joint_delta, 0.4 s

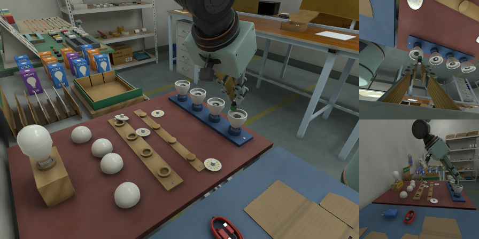R joints 36 32 121 -32 57 -22, 350 -422 146, -57 -13 -81, 19 -98 2, 13. Torso joints 115. Base. Camera 813 -87 436, -51 -65 -57, -79 61 0

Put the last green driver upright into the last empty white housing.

R498504510512494501496 B500500500
